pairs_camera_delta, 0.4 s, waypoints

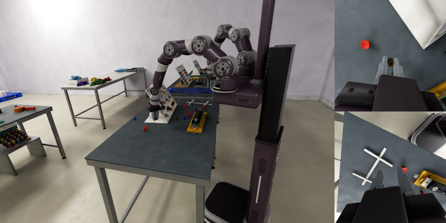R 389 -220 1548, 7 93 37, 28 34 -90, 34. L -85 46 1211, -3 84 55, 89 -22 40, 14. Base. Camera 569, -7 -93 -36

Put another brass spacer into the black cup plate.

R: position x=+0 y=+0 z=-1 rotation rx=+0.1 ry=+0.1 rz=-0.3 | L: position x=+84 y=+7 z=-51 rotation rx=-8.5 ry=-24.8 rz=-16.2 grip=-14 | base forward=+0 left=+0 turn_left=+0.0
